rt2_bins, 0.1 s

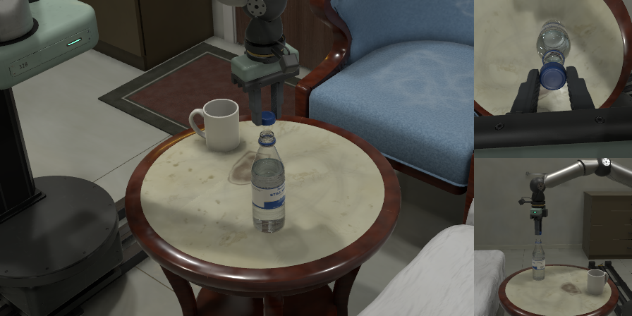R 724 95 804, 0 0 -100, -30 -95 0, 30. Camera 1498 -808 1545, -56 60 -57, 75 66 -4

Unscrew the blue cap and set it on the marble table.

0 123 129 128 127 128 127 207
